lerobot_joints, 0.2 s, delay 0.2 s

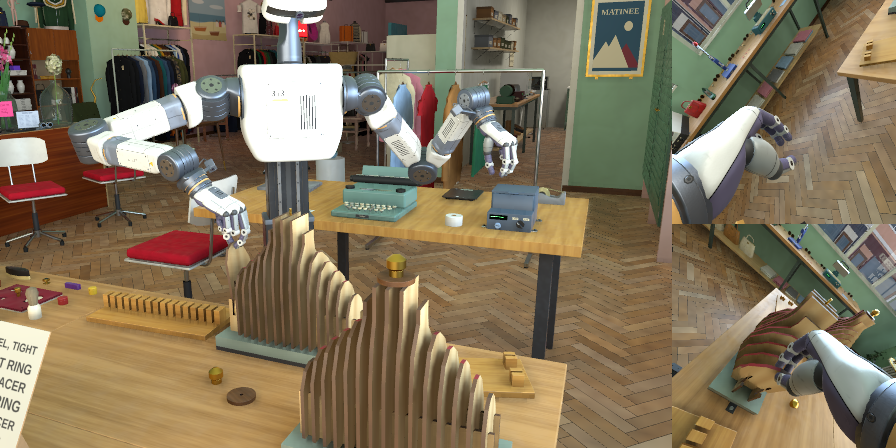R joints 45 68 -61 118 82 -44 -16, 461 -200 245, 3 10 -99, 54 84 10, 2, tips 15 40 124, 22 58 125, 5 57 124, -10 40 66, -21 39 59. L joints -25 37 66 132 53 -100 11, 284 547 346, 0 0 -100, -88 -47 0, 23, tips 15 -28 124, 23 -66 126, 6 -66 125, -10 -40 66, -22 -39 60. Torso joints 814. Base. Camera 1807 -250 637, -94 20 -26, 21 98 -1
{"right_j1.pos": 45.1, "right_j2.pos": 67.9, "right_j3.pos": -60.9, "right_j4.pos": 118.0, "right_j5.pos": 82.1, "right_j6.pos": -44.3, "right_j7.pos": -15.8, "right_grip.pos": 2, "right_thumb_x.pos": 14.5, "right_thumb_y.pos": 40.1, "right_thumb_z.pos": 124.0, "right_index_x.pos": 21.9, "right_index_y.pos": 57.6, "right_index_z.pos": 124.6, "right_middle_x.pos": 4.5, "right_middle_y.pos": 56.8, "right_middle_z.pos": 123.9, "right_ring_x.pos": -9.7, "right_ring_y.pos": 40.0, "right_ring_z.pos": 65.9, "right_little_x.pos": -21.1, "right_little_y.pos": 38.8, "right_little_z.pos": 59.2, "left_j1.pos": -25.3, "left_j2.pos": 37.1, "left_j3.pos": 66.4, "left_j4.pos": 131.6, "left_j5.pos": 52.6, "left_j6.pos": -100.1, "left_j7.pos": 10.7, "left_grip.pos": 24, "left_thumb_x.pos": 14.8, "left_thumb_y.pos": -28.0, "left_thumb_z.pos": 124.5, "left_index_x.pos": 23.4, "left_index_y.pos": -65.6, "left_index_z.pos": 125.7, "left_middle_x.pos": 6.1, "left_middle_y.pos": -65.7, "left_middle_z.pos": 125.1, "left_ring_x.pos": -10.0, "left_ring_y.pos": -40.2, "left_ring_z.pos": 65.9, "left_little_x.pos": -21.6, "left_little_y.pos": -39.3, "left_little_z.pos": 60.0, "t1.pos": 814.2, "forward.pos": 0.0, "left.pos": 0.0, "turn_left.pos": 0.0}

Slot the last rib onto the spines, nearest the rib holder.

{"right_j1.pos": 44.4, "right_j2.pos": 67.3, "right_j3.pos": -61.3, "right_j4.pos": 117.6, "right_j5.pos": 80.0, "right_j6.pos": -43.4, "right_j7.pos": -14.1, "right_grip.pos": 0, "right_thumb_x.pos": 14.7, "right_thumb_y.pos": 47.4, "right_thumb_z.pos": 121.5, "right_index_x.pos": 21.4, "right_index_y.pos": 54.2, "right_index_z.pos": 123.8, "right_middle_x.pos": 3.9, "right_middle_y.pos": 53.6, "right_middle_z.pos": 122.6, "right_ring_x.pos": -9.8, "right_ring_y.pos": 40.1, "right_ring_z.pos": 65.8, "right_little_x.pos": -20.9, "right_little_y.pos": 38.8, "right_little_z.pos": 59.1, "left_j1.pos": -25.4, "left_j2.pos": 37.1, "left_j3.pos": 66.4, "left_j4.pos": 131.6, "left_j5.pos": 52.6, "left_j6.pos": -100.1, "left_j7.pos": 10.7, "left_grip.pos": 24, "left_thumb_x.pos": 14.8, "left_thumb_y.pos": -27.0, "left_thumb_z.pos": 124.6, "left_index_x.pos": 22.7, "left_index_y.pos": -65.7, "left_index_z.pos": 125.7, "left_middle_x.pos": 6.1, "left_middle_y.pos": -65.8, "left_middle_z.pos": 125.0, "left_ring_x.pos": -10.5, "left_ring_y.pos": -39.8, "left_ring_z.pos": 66.7, "left_little_x.pos": -21.4, "left_little_y.pos": -39.3, "left_little_z.pos": 60.1, "t1.pos": 814.2, "forward.pos": 0.0, "left.pos": 0.0, "turn_left.pos": 0.0}
